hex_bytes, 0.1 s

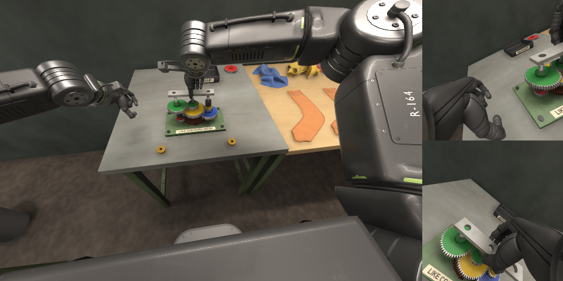R -70 297 430, -8 100 -1, -12 0 99, 23, tips 14 22 104, 17 57 105, 3 57 105, -10 57 102, -23 55 91. L -257 331 374, 29 96 6, 22 0 -98, 22, tips 13 -15 91, 14 -64 92, 6 -36 62, -8 -34 56, -18 -33 50. Base. Camera 453, 0 80 59, 100 0 0

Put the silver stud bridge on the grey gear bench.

7C87178BD7FE8007DCE4780080080080080080080080080080080080080080080090B7EA801800800800B83800800800800800800800800800800800800800800800800800800
